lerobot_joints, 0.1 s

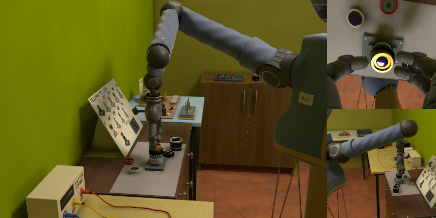R joints -34 118 28 127 -69 13 -85, 563 -459 94, 0 0 -100, -66 -75 0, 46, tips 0 -34 160, 15 34 162, -15 34 162. Torso joints 577. Base. Camera 1377 703 670, -57 -77 -29, -80 60 -1
{"j1.pos": -33.9, "j2.pos": 118.3, "j3.pos": 28.2, "j4.pos": 127.1, "j5.pos": -68.9, "j6.pos": 12.5, "j7.pos": -84.6, "grip.pos": 30, "thumb_x.pos": 0.0, "thumb_y.pos": -34.5, "thumb_z.pos": 159.9, "index_x.pos": 15.2, "index_y.pos": 34.5, "index_z.pos": 161.7, "middle_x.pos": -15.2, "middle_y.pos": 34.3, "middle_z.pos": 161.6, "t1.pos": 577.0, "forward.pos": 0.0, "left.pos": 0.0, "turn_left.pos": 0.0}

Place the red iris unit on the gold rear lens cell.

{"j1.pos": -35.3, "j2.pos": 118.5, "j3.pos": 27.4, "j4.pos": 123.0, "j5.pos": -68.1, "j6.pos": 12.7, "j7.pos": -85.8, "grip.pos": 33, "thumb_x.pos": 0.0, "thumb_y.pos": -36.6, "thumb_z.pos": 161.3, "index_x.pos": 15.2, "index_y.pos": 36.1, "index_z.pos": 162.7, "middle_x.pos": -15.2, "middle_y.pos": 36.4, "middle_z.pos": 162.5, "t1.pos": 576.8, "forward.pos": 0.0, "left.pos": 0.0, "turn_left.pos": 0.0}
